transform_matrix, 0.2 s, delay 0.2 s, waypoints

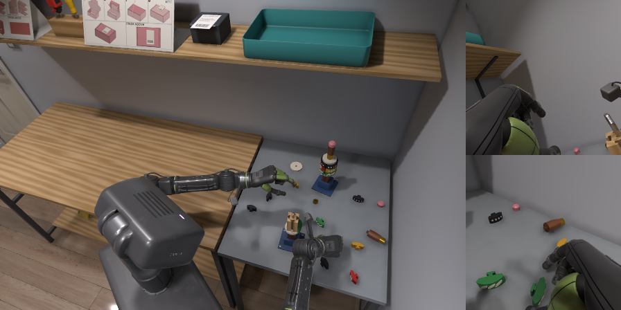R 585 13 799, 33 43 -84, 80 -60 0, 40, tips 15 9 124, 15 85 126, 6 43 74, -9 40 66, -21 39 59. L 531 180 991, 61 -55 -57, -50 28 -82, 30, tips 15 -15 124, 15 -78 126, 6 -44 74, -10 -40 66, -22 -39 60. Base. Camera 67 -324 1889, 32 62 -72, 82 -56 -11
right matrix: 0.503 0.799 0.328 0.585 0.672 -0.601 0.433 0.013 0.543 0.003 -0.840 0.799; gripper: 0.040; thumb: 0.015 0.009 0.124; index: 0.015 0.085 0.126; middle: 0.006 0.043 0.074; ring: -0.009 0.040 0.066; little: -0.021 0.039 0.059
left matrix: -0.613 -0.502 0.610 0.531 -0.783 0.283 -0.553 0.180 0.105 -0.817 -0.567 0.991; gripper: 0.030; thumb: 0.015 -0.015 0.124; index: 0.015 -0.078 0.126; middle: 0.006 -0.044 0.074; ring: -0.010 -0.040 0.066; little: -0.022 -0.039 0.060
base: 0.000 0.000 0.000

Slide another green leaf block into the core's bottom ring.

right matrix: 0.497 0.805 0.324 0.585 0.678 -0.593 0.435 0.014 0.542 0.004 -0.840 0.798; thumb: 0.015 0.008 0.125; ring: -0.010 0.040 0.065
left matrix: -0.612 -0.504 0.610 0.530 -0.784 0.281 -0.554 0.181 0.108 -0.817 -0.567 0.991; gripper: 0.031; thumb: 0.015 -0.016 0.124; middle: 0.006 -0.044 0.073; ring: -0.010 -0.041 0.065; little: -0.021 -0.039 0.060
base: 0.000 0.000 -0.001
